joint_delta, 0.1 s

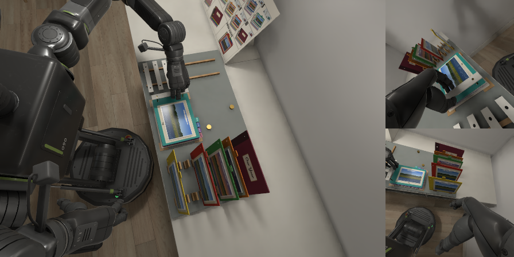R joints 131 64 -72 130 127 -102 84, 251 -189 1104, -42 22 -88, 90 -1 -44, 96, tips 15 -12 123, 23 106 124, 6 106 125, -10 40 66, -22 39 60. L joints 87 78 -83 122 109 -56 -36, 386 236 882, 3 -3 -100, -30 95 -4, 16, tips 15 -31 124, 24 -63 125, 7 -62 125, -10 -43 56, -22 -41 51. Torso joints 214. Base. Camera 426 -155 1592, 6 33 -94, 99 8 9

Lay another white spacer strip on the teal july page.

Rt500500500m500500500r500500501l501500500 L496497499498500502493485t500492498i499502499m500505498r500500500l500500500 B500500500
